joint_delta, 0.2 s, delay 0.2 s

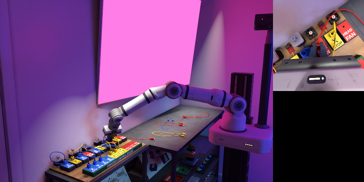R joints 53 71 49 -37 52 88, 440 -686 55, -26 -46 -85, -87 50 0, 11. Torso joints 557. Base. Camera 1651 300 654, -83 -53 -18, -54 84 0

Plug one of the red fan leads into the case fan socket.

R499497508492492504514 B500500500
